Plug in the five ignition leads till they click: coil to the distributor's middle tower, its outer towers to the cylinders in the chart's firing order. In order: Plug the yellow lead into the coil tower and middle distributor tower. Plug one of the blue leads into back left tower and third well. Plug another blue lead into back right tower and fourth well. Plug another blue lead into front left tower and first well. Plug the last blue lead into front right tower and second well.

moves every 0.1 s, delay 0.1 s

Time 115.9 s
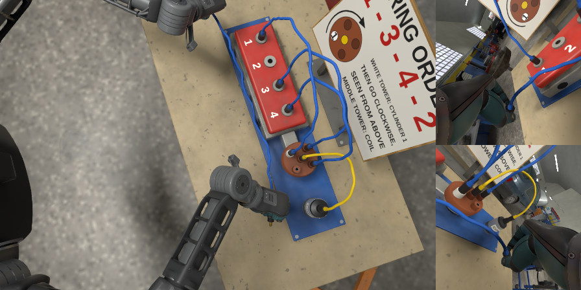C581 R537734242504594465599492492004t515533624i516559625m506545564r490542556e464677183 L497730380492595530416510447006t515469624i516439625m507456563r490458556e394685385

R485478513516508500500 L496482466485492493500e501495499
R485480513516508500500 L496484467484492493500e499494500
R484481513516508500500 L496486467484492493500
R484484513516508500500 L496487466484492493500
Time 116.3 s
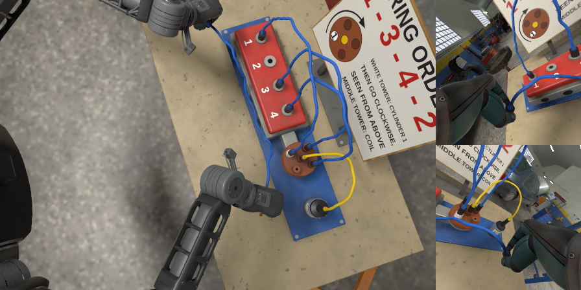C581 R531725249502599487598496479004t515533624i516559625m506545564r490542556e462674179 L496723365500600508423505436006t515469624i516439625m507456563r490458556e394683385

R484487514516508500500 L496490465484492493500
R484490514515508499500 L496492465484492493500
R482493515515508499500 L495496464484492493500
R482496514516508500500 L495498464484492493500t505472489m500499499r500499499e502503499
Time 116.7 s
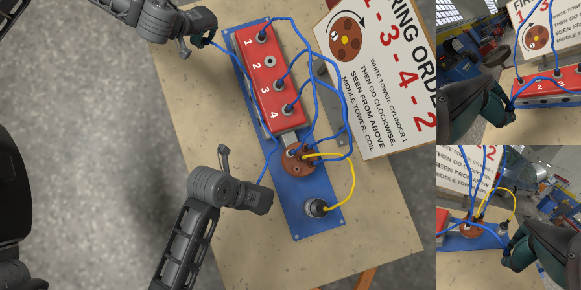C581 R524720256503599510594501467004t515533624i516559625m506545564r490542556e461675175 L495720349512598485432497427006t515469624i516439625m507456563r490458556e394685385

R482498514516508500500 L495499463484492493500e502503499
R483498515516508500500 L496499463485492493500e502504499
R484498516516508500500 L498499464485492493500
R486499515516507500500 L502499467485493493500
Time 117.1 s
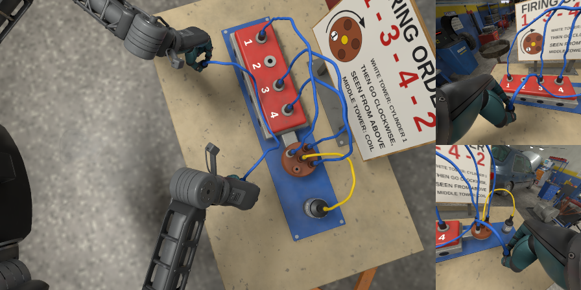C581 R516719263505595532590510457004t515533624i516559625m506545564r490542556e460677172 L494719333525591466440487421007t517469624i516439625m507455563r490457555e395687385

R497499513513506499500 L510499480489495495500
R509500511509504499500 L517500494493497497500
R517499509505502500500 L521499504
R520499506 L521500508
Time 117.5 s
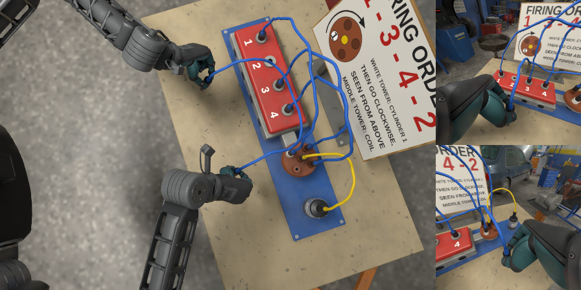C581 R517719268508589545587515454004t515533624i516559625m506545564r490542556e461679172 L499719328531585458443481420007t517469624i516439625m507455563r490457555e399689382

R521500503t505527489m500500499r500501500 L520500510
R521501503 L520501510t501472489
R521502502500500499500 L521502511501500498500
R522504502500500498500 L522504512501500497500e505500495
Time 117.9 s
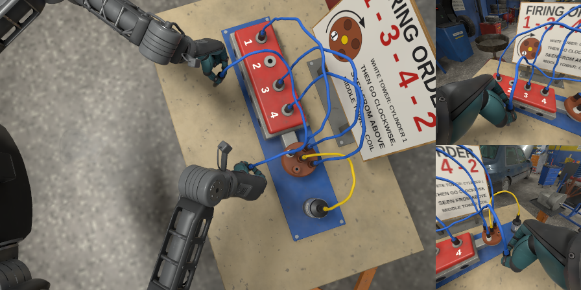C581 R526719269508589545587516453004t516533624i516559625m506545563r490543556e462680177 L507719332531585458443481420007t517469624i516439625m507455563r490457555e402690379

R527509500501500496500 L530507518501500496500e507503493
R534513500502500494500 L538511525502500494500e512506489
R541517498503500492500 L542515528502500493500e512509488
R543521497503500491500 L542516529503500492500
